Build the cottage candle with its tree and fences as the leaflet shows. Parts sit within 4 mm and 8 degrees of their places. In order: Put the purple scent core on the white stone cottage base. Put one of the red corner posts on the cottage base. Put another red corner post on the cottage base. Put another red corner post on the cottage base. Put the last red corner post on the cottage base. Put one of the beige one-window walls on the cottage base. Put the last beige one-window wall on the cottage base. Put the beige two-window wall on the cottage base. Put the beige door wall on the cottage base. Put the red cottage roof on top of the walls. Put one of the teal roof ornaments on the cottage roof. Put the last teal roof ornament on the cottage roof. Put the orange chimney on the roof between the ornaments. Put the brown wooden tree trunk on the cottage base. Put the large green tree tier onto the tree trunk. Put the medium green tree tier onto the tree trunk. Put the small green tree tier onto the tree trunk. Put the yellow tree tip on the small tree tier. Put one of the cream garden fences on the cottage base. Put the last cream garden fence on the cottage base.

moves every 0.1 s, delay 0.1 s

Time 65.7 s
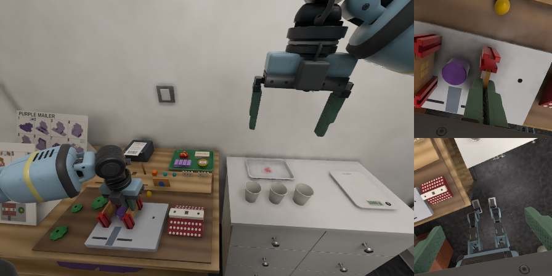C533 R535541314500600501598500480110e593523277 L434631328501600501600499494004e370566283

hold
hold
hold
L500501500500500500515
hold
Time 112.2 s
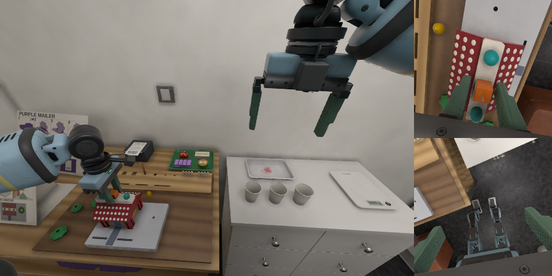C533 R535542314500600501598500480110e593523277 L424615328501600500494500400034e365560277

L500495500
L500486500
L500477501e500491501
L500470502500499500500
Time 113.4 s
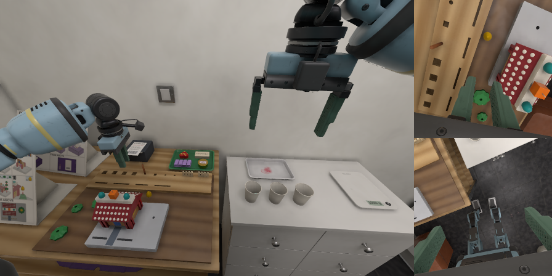C533 R535541314500600501598500480110e593523277 L424604360501600499508499400022e380558296

L501524545501494500500
L500528543501494501500
L500531537501495501500
L500533528501496500500
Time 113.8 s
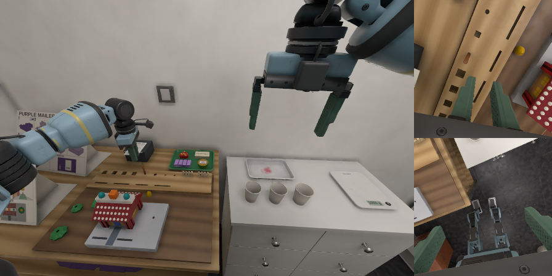C533 R535541314500600501598500480110e593523277 L424613376501600499516499401022e391561304

L500530517501497500500
L499523508501498501500
L499514503
hold
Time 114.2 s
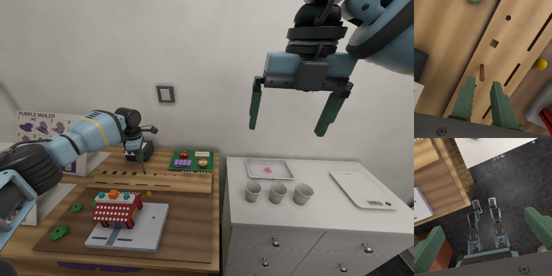C533 R535541314500600501598500480110e593523277 L424625382501600500520500402022e400566308

hold
hold
L500506500500499500500
L500512500
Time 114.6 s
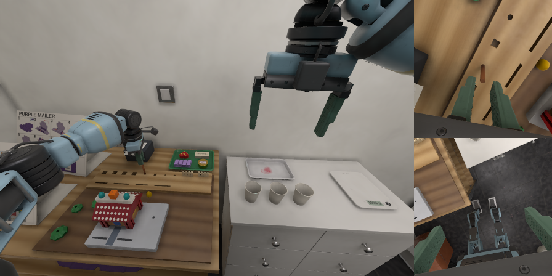C533 R535541314500600501598500480110e593523277 L424626382501600500520500402022e400566308

L500516500
L500516500
L501513500
L500508500
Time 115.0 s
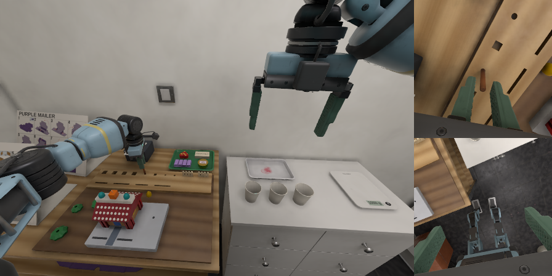C533 R535542314500600501598500480110e593523277 L424632382501600500520500402022e401569308

L500503500
hold
L500500500500500500478
hold
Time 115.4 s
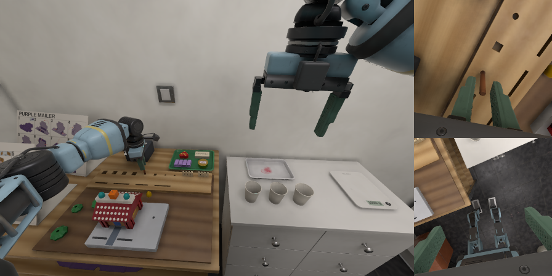C533 R535541314500600501598500480110e593523277 L424633382501600500520500402022e402570308

hold
hold
hold
hold
L500492500e497493500
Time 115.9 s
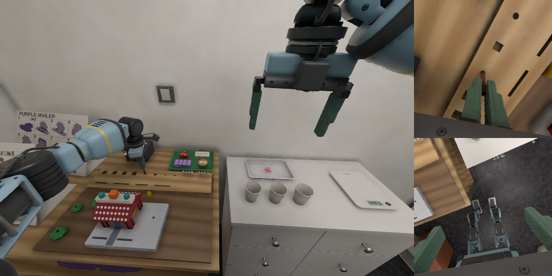C533 R535541314500600501598500480110e593523277 L424633382501600500520500402006e402570308

L501483497e493489499
L507477485
L515478471
L519484461
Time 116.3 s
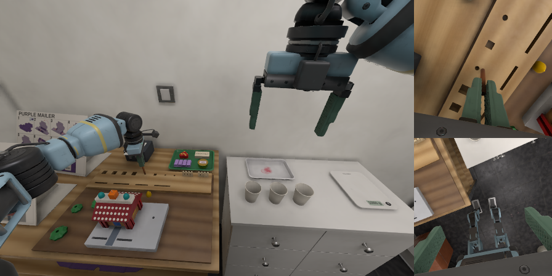C533 R535541314500600501598500480110e593523277 L426626378501600500520500402006e398566307

L521489456
L522494454
L522496454
L522497454e484497488
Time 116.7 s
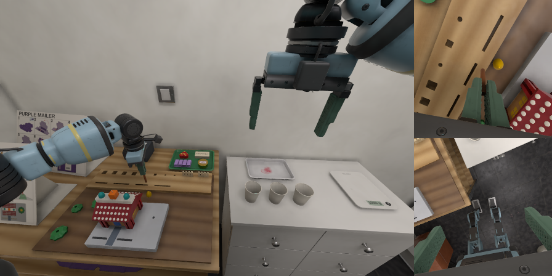C533 R535541314500600501598500480110e593523277 L435621359500600501520501402006e386565300

L522497454
L523498454
L522501455
L520504459
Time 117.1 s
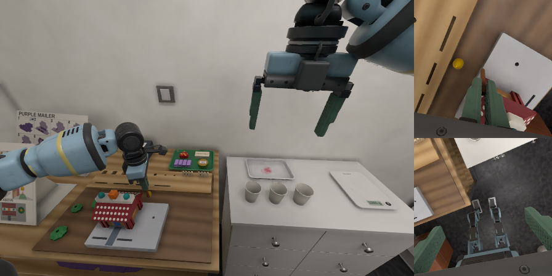C533 R535541314500600501598500480110e593523277 L445620340501600501520501402006e381565295

L517507465
L511509477
L506510488
L503507496
